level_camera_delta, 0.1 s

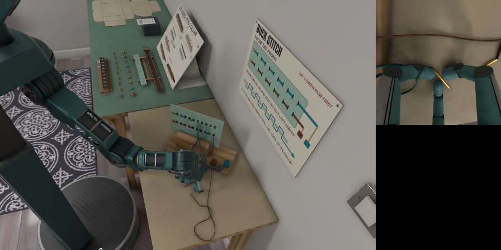R 57 892 508, 0 100 0, -57 0 -82, 16, tips 0 -16 136, 14 8 136, -14 8 136. Base. Camera 889, 3 74 67, 100 -4 0

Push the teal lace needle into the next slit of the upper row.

R502502501500500500501t500500501i500500500m500500500 B500500500
